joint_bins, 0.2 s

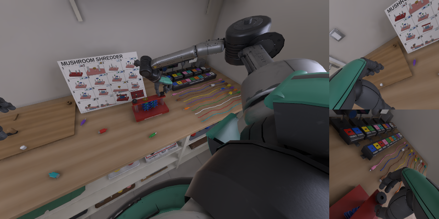R joints 108 51 -123 98 -111 92 -49, 489 -351 124, 0 0 -100, 10 -99 -1, 34, tips 15 22 124, 24 71 126, 6 72 125, -10 40 65, -22 40 59. L joints 53 41 -30 118 44 -104 42, 487 190 279, 0 0 -100, -100 0 0, 96, tips 15 12 123, 21 -106 124, 4 -106 125, -13 -107 122, -28 -104 102. Torso joints 353. Base. Head -37 46. Camera 78 -48 530, 53 -42 -74, -60 -80 2

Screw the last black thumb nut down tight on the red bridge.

135 157 124 158 91 94 66 92 128 128 128 128 128 128 128 128 128 128 128 128 128 128 128 128 128 128 128 128 128 128 255 128 128 128 128 128 128 128 128 128 128 128 128 128 128 128 127 128 128 128 128 128
